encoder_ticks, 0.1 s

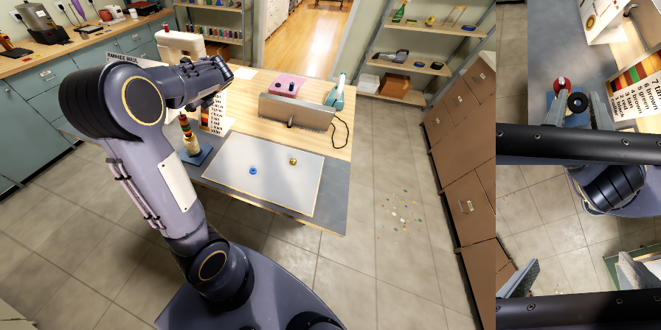R joints -32 -30 -3 104 -21 115 22, 178 -279 350, 0 0 -100, 0 100 0, 110. L joints -9 9 -30 93 -62 66 -91, 397 554 264, 1 70 -71, 100 -1 0, 28. Torso joints 505. Camera 33 44 653, 51 36 -78, 57 -82 0
1679,1707,2013,3227,1811,3360,2303,110,1944,2145,1702,3101,1343,2795,1014,28,505

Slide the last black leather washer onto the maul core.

1679,1707,2013,3227,1811,3360,2303,110,1975,2120,1681,3099,1337,2773,987,0,505
